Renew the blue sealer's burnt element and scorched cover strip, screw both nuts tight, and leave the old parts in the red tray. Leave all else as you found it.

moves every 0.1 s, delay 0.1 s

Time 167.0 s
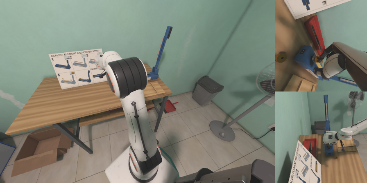C543 R475620434570571511485500599006t531538677i531583676m508547617r488544613l475546601e485542309

R492499502i499511502
R490498493i497504501
R490498493t502504500
R489498496t503506499
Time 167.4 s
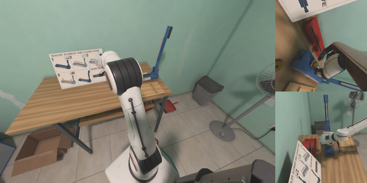C543 R472620435570571510485500599014t529536677i531594678m508547617r488544613l475546601e484542309

R489498498t504508498
R489499501t505511497i499499500
R489498504t505514496
R490498507t505517495
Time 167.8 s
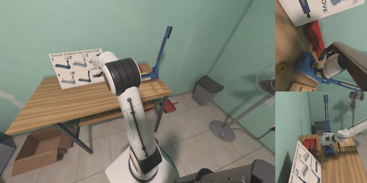C543 R467620435570571510485500599014t533535677i530593679m508547617r488544613l475546601e482544310

R493499504t504519495
R501500485t503517496
R507498468t503518497
R509498476t502508500
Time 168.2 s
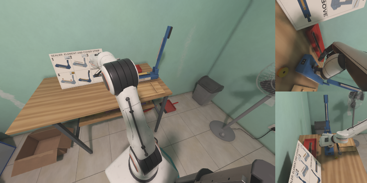C544 R466620431570571510485500599000t536550674i530593678m508547617r488544613l475546601e484541306

R508499494t495491503
R508500504t495486503i500493497
R510500505t495488502i499490497
R511500503t498493501i499489496
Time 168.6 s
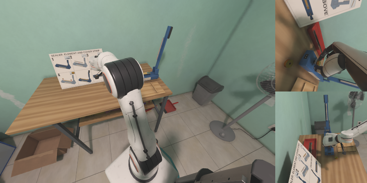C544 R468620429570571511484500599007t532543676i531595678m508547617r488544613l475546601e485541305

R512500501i498488497
R514499499i498488498
R514500499i498489499
R506500503i499490500
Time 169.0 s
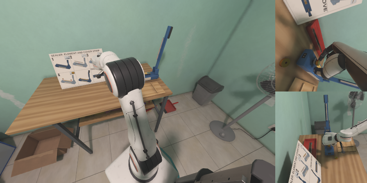C544 R472619430570571511485499599010t531539677i529593678m508547617r488544613l475546601e486540305

R498500507i501493500
R496500505i502500500
Ri504508500
R500498499i503509500
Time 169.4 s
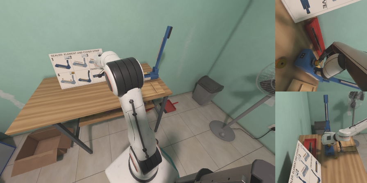C544 R472620433570571510485500599008t531538677i531589678m508547617r488544613l475546601e485542307

Ri501508500
Ri498502500
Ri498499500
hold
